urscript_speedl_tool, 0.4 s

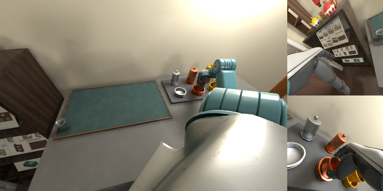R 359 458 552, 0 100 0, 15 0 99, 37, tips 16 19 124, 21 71 126, 4 71 125. L -502 314 -13, 0 100 0, 79 0 -62, 96, tips 15 12 123, 21 -106 124, 4 -106 125. Base. Head -52 45. Camera 1335, 0 71 71, 100 0 0

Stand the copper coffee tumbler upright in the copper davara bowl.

speedl(in_tool([0.000, 0.000, 0.010, 0.00, 0.00, 0.00]), a=5) # right
rq_move(197) # right
set_thumb([0.000, 0.000, 0.000]) # right
set_index([0.000, 0.000, 0.000]) # right
set_middle([0.000, 0.000, 0.000]) # right
speedl(in_tool([0.000, 0.000, 0.000, 0.00, 0.00, 0.00]), a=5) # left
rq_move(0) # left
set_thumb([0.000, 0.000, 0.000]) # left
set_index([0.000, 0.000, 0.000]) # left
set_middle([0.000, 0.000, 0.000]) # left
set_base([0.000, 0.000, 0.000])
set_head([0.00, 0.00])
